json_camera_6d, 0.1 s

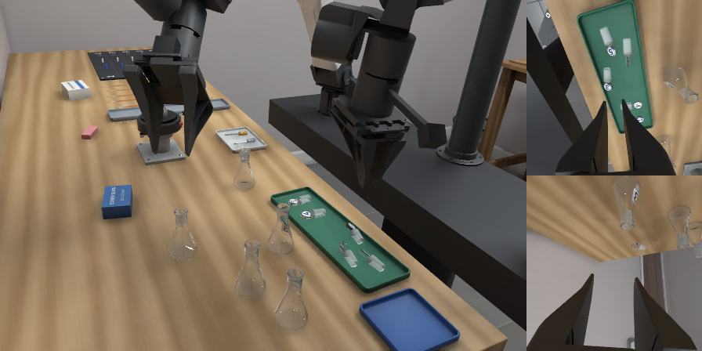R -126 -40 607, -11 94 -33, 99 7 -14, 44. L 151 6 623, -12 80 59, -94 10 -32, 17. Camera 417, 4 -88 -47
{"right": {"position": [-0.126, -0.040, 0.607], "rotation": [0.109, 0.346, 0.932, 0.988, 0.067, -0.141], "gripper": 0.044}, "left": {"position": [0.151, 0.006, 0.623], "rotation": [0.314, 0.591, -0.743, -0.942, 0.098, -0.319], "gripper": 0.017}}

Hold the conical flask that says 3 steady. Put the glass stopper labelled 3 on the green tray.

{"right": {"position": [-0.123, -0.063, 0.616], "rotation": [0.101, 0.264, 0.959, 0.990, 0.071, -0.123], "gripper": 0.044}, "left": {"position": [0.157, -0.008, 0.599], "rotation": [0.306, 0.658, -0.688, -0.941, 0.096, -0.326], "gripper": 0.017}}
